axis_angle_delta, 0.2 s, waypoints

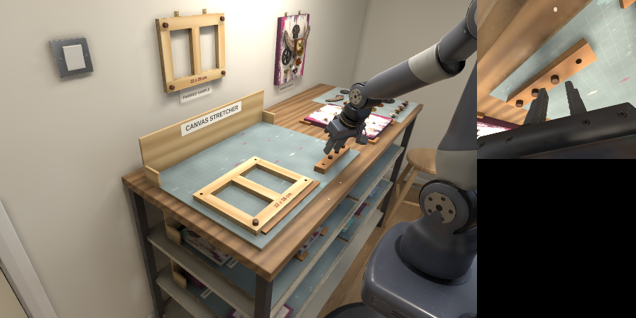R 413 -158 68, 35 -16 -92, 39 92 0, 31. Base. Camera 80 702 535, 56 -66 -50, -76 -65 1

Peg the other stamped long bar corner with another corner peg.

position: 0.0 0.0 -0.3; rotation: -1.00 0.09 0.02 0.1
